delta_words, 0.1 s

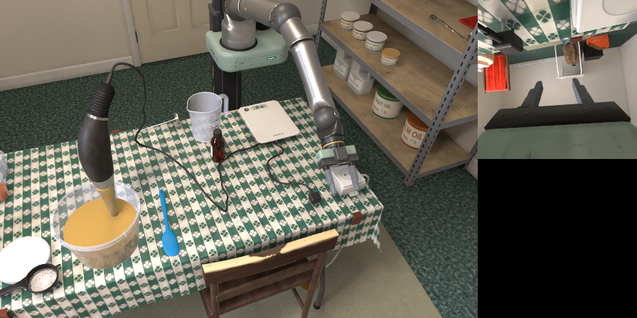R 319 860 752, 18 47 -86, 98 -2 20, 59. Base. Camera 965, 1 70 71, 100 -1 0

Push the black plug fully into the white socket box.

R left 20 down 8 away 9 tipaway 7 ccw 2 tipleft 1 B500500500
